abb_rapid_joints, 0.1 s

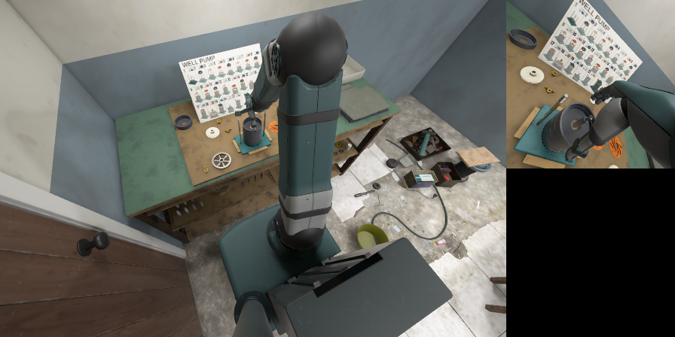R joints 13 22 121 0 0, 567 -105 177, 0 0 -100, 97 -23 0, 96, tips 15 -12 123, 21 106 124, 4 106 125. Torso joints 692. Base. Head -24 60. Camera 1 145 797, 46 -21 -86, -41 -91 0
MoveAbsJ [13.3,21.9,121.4,-0.4,-0.2], vmax, fine, tool0;
g_MoveTo 96.0;
Set_thumb [15.1,-12.1,123.0];
Set_index [20.9,106.1,123.9];
Set_middle [4.1,106.5,125.2];
Set_torso [692.0];
Set_base [0.0,0.0,0.0];
Set_head [-24.4,59.7];

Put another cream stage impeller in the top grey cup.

MoveAbsJ [13.3,21.6,121.3,-0.1,-0.2], vmax, fine, tool0;
Set_thumb [15.0,-13.0,123.3];
Set_index [20.9,106.2,123.8];
Set_middle [4.1,106.4,125.2];
Set_base [0.1,0.0,0.0];
